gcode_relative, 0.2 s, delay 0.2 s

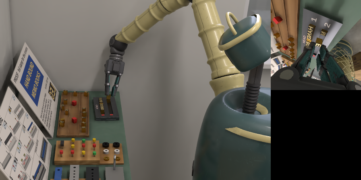R 615 -502 78, 2 51 -86, -93 -31 -20, 16. Base. Camera 215 1326 997, 14 -89 -43, -98 -18 5

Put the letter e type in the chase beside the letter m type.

G91 G1 X0.0 Y0.0 Z0.0 A0.0 B0.0 C0.0 S0.2
